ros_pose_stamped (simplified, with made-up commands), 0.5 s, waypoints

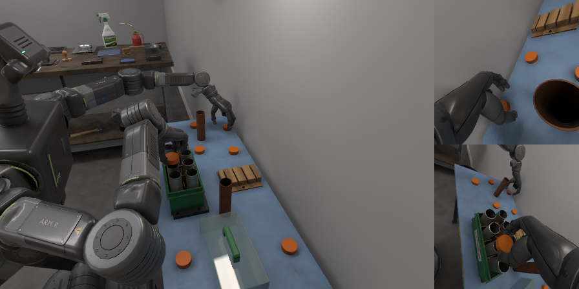R 421 -29 177, 1 0 -100, 67 75 0, 38, tips 15 21 124, 24 73 125, 6 74 125, -10 42 56, -22 42 51. L 686 329 56, 1 0 -100, -77 64 -1, 57, tips 15 -11 124, 24 -82 125, 6 -83 125, -10 -40 66, -21 -39 60. Base. Camera 398 -667 659, 21 79 -57, 97 -26 0
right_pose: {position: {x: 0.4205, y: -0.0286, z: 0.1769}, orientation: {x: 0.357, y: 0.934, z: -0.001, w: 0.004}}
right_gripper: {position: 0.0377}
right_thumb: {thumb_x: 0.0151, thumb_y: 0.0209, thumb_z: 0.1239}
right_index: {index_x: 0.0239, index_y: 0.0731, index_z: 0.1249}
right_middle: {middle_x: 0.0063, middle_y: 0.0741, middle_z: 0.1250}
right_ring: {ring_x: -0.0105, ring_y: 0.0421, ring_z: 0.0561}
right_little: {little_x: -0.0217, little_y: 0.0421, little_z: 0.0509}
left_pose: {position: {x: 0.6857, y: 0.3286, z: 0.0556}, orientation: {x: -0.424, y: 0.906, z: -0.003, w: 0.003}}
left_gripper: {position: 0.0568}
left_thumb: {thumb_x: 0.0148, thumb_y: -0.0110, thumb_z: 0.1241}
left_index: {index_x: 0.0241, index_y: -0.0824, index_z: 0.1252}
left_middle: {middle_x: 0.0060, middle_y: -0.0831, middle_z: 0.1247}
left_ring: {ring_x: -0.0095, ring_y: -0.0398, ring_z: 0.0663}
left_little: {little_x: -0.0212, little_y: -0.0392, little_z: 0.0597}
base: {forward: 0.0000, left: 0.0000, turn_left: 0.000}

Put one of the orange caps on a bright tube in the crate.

right_pose: {position: {x: 0.4208, y: -0.0294, z: 0.1451}, orientation: {x: 0.356, y: 0.934, z: 0.000, w: 0.005}}
right_gripper: {position: 0.0230}
right_thumb: {thumb_x: 0.0156, thumb_y: 0.0264, thumb_z: 0.1234}
right_index: {index_x: 0.0239, index_y: 0.0711, index_z: 0.1249}
right_middle: {middle_x: 0.0063, middle_y: 0.0706, middle_z: 0.1245}
right_ring: {ring_x: -0.0107, ring_y: 0.0423, ring_z: 0.0560}
right_little: {little_x: -0.0209, little_y: 0.0413, little_z: 0.0513}
left_pose: {position: {x: 0.6856, y: 0.3288, z: 0.0556}, orientation: {x: -0.424, y: 0.906, z: -0.003, w: 0.002}}
left_gripper: {position: 0.0572}
left_thumb: {thumb_x: 0.0149, thumb_y: -0.0111, thumb_z: 0.1241}
left_index: {index_x: 0.0240, index_y: -0.0826, index_z: 0.1252}
left_middle: {middle_x: 0.0060, middle_y: -0.0833, middle_z: 0.1247}
left_ring: {ring_x: -0.0095, ring_y: -0.0398, ring_z: 0.0664}
left_little: {little_x: -0.0207, little_y: -0.0393, little_z: 0.0590}
base: {forward: 0.0001, left: -0.0001, turn_left: 0.000}
